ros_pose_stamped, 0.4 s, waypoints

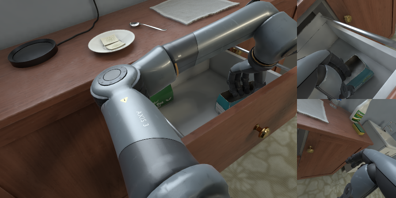R 676 -69 268, 0 0 -100, 100 0 0, 96, tips 17 -13 122, 29 106 123, 6 107 125, -18 107 121. L 563 98 86, -17 -11 -98, -87 -45 20, 20, tips 17 -28 123, 25 -65 125, 6 -65 124, -14 -65 121. Camera 64 254 519, 71 22 -67, 18 -97 -13
right_pose: {position: {x: 0.6761, y: -0.0694, z: 0.2683}, orientation: {x: -0.707, y: -0.707, z: 0.000, w: 0.000}}
right_gripper: {position: 0.0960}
right_thumb: {thumb_x: 0.0168, thumb_y: -0.0127, thumb_z: 0.1219}
right_index: {index_x: 0.0291, index_y: 0.1060, index_z: 0.1235}
right_middle: {middle_x: 0.0056, middle_y: 0.1070, middle_z: 0.1246}
right_ring: {ring_x: -0.0180, ring_y: 0.1068, ring_z: 0.1211}
left_pose: {position: {x: 0.5628, y: 0.0978, z: 0.0858}, orientation: {x: 0.850, y: -0.516, z: -0.044, w: 0.091}}
left_gripper: {position: 0.0205}
left_thumb: {thumb_x: 0.0173, thumb_y: -0.0281, thumb_z: 0.1232}
left_index: {index_x: 0.0251, index_y: -0.0650, index_z: 0.1246}
left_middle: {middle_x: 0.0056, middle_y: -0.0651, middle_z: 0.1244}
left_ring: {ring_x: -0.0142, ring_y: -0.0655, ring_z: 0.1210}

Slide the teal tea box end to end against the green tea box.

right_pose: {position: {x: 0.6760, y: -0.0695, z: 0.2684}, orientation: {x: -0.707, y: -0.707, z: 0.000, w: 0.000}}
left_pose: {position: {x: 0.5584, y: 0.0944, z: 0.0689}, orientation: {x: 0.851, y: -0.515, z: -0.043, w: 0.096}}
left_gripper: {position: 0.0077}
left_thumb: {thumb_x: 0.0163, thumb_y: -0.0338, thumb_z: 0.1233}
left_index: {index_x: 0.0248, index_y: -0.0569, index_z: 0.1247}
left_middle: {middle_x: 0.0056, middle_y: -0.0569, middle_z: 0.1245}
left_ring: {ring_x: -0.0139, ring_y: -0.0572, ring_z: 0.1211}
